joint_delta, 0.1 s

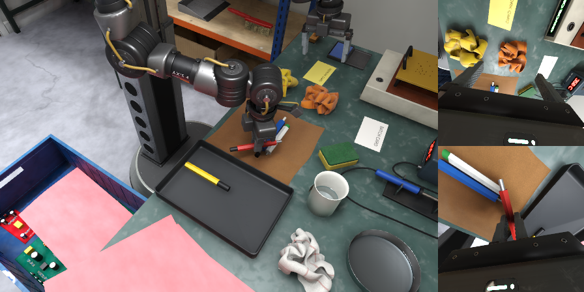R joints 6 -1 -15 84 -15 -90 -16, 429 -147 78, 0 -1 -100, 72 -69 0, 15. L joints 5 6 -22 104 24 -98 -91, 453 200 174, 17 0 -98, 98 0 17, 110. Torso joints 946. Base. Camera 637 -634 741, -35 51 -79, 83 56 0

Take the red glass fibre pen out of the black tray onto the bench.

R529489478459469512463495 L500500500500500500500500 B500500500
